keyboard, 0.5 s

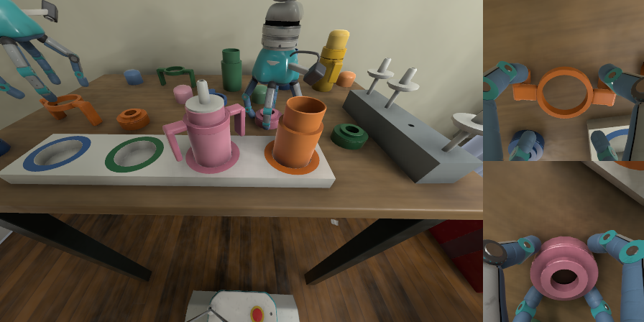R 62 183 327, 0 100 -1, -97 0 26, 61, tips 0 -36 123, 38 0 123, 0 38 123, -38 0 123. L -379 122 333, -1 100 0, 82 0 57, 86, tips 0 50 123, 50 0 123, 0 -50 123, -50 0 123. Base. Camera 1001, 0 71 71, 100 0 0

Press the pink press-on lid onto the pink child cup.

R> r7 x20 thumb 0 12 -4 index -15 0 -5 middle 0 -16 -5 ring 16 0 -5
